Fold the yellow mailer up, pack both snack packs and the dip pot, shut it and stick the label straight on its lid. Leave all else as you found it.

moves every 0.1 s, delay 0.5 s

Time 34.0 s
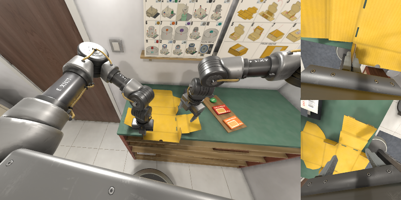C550 R551625327499600506544506410086e604533300 L490650308499599489600500490002e445549337

R493506498503520501500 L500498505480500502500
R493507497503518501500e490503505 L500499504482500502500
R496512498502512501500e490501504 L500500502488500501500
R498518498e492507504
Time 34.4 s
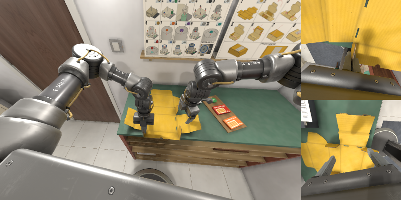C550 R548627328500600510518510402099e602535302 L491648310497593464600500491002e440551338

R499522498e496516504
R500522498500500500500e497519504
R500515499 L499501498499500501500
hold
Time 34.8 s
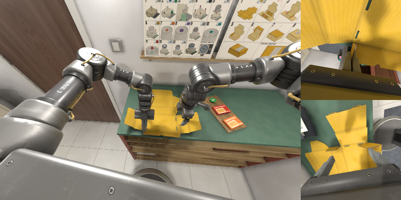C550 R546630327502599514492514401105e598537304 L491648313495581442600500491002e441554338

hold
L499501498499500500540
L499501498499500500540
L499501498499500500540
